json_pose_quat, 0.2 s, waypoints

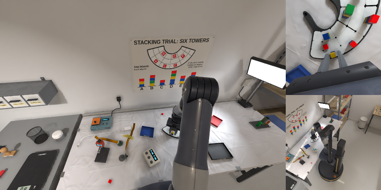R 469 -146 32, 1 0 -100, -57 -82 -1, 28. Base. Head -8 38. Camera 27 141 758, 78 -11 -62, -14 -99 0
{"arm": {"position": [0.469, -0.146, 0.032], "rotation": [0.003, -0.955, 0.297, -0.004], "gripper": 0.028}, "base": [0.000, 0.000, 0.000], "head": [-0.138, 0.662]}

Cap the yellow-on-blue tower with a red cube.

{"arm": {"position": [0.466, -0.140, 0.050], "rotation": [0.003, -0.955, 0.297, -0.005]}}
